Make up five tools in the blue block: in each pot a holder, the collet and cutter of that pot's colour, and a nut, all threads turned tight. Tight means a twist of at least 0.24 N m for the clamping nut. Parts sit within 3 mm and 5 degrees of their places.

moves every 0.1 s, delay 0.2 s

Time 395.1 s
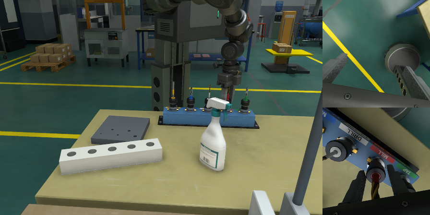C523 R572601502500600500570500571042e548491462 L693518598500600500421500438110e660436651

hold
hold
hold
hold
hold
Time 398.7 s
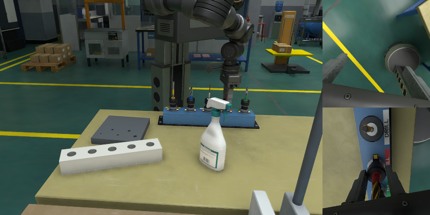C523 R572601502500600500499500600035e541506457 L693519598500600500421500438110e660436651

R500500500500518500500
R500500500500509500500
R500500500500504500500
hold
hold
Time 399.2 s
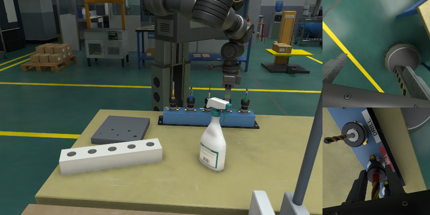C523 R572601502500600500530500595034e540507457 L693518598500600500421500438110e660436651

R500500500500502500514
hold
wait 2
R500499500500500500500
R500491500
R500482500500499500500e501480499
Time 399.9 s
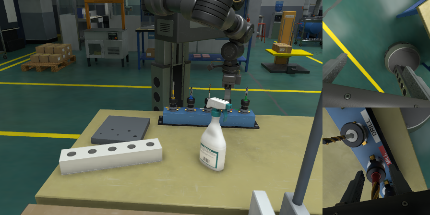C523 R572601502500600500532500595048e541507457 L693518598500600500421500438110e660436651

R499471500500498500500e502463500
R499463500500497500500e502456503
R500459501500497500500e499457503
R499460500500498500500e494463501
R496460494500498500500e486466498
